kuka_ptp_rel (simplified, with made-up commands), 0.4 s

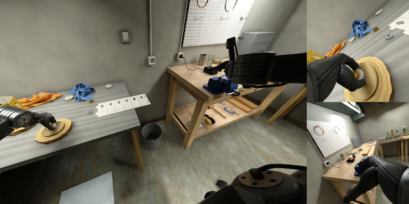R joints 29 135 -18 138 -126 62 -14, 423 -442 1135, 87 -3 -49, 1 -100 8, 81, tips 13 -10 103, 18 89 104, 3 90 105, -11 90 102, -24 88 86. L joints 80 51 -83 76 62 -55 40, 662 331 849, 3 -2 -100, -99 -13 -3, 30, tips 13 -20 104, 17 -60 105, 4 -64 105, -11 -59 102, -23 -58 91. Torso joints 609. Base. Head -22 38. Camera 130 -34 1292, 72 -30 -62, -38 -92 0

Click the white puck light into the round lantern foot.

R: PTP_REL {A1 0.70, A2 0.14, A3 -0.55, A4 0.29, A5 -0.04, A6 -0.17, A7 -0.06}
L: PTP_REL {A1 0.58, A2 0.20, A3 0.39, A4 0.88, A5 -0.07, A6 -1.06, A7 0.31}
L: GRIP(15.2)
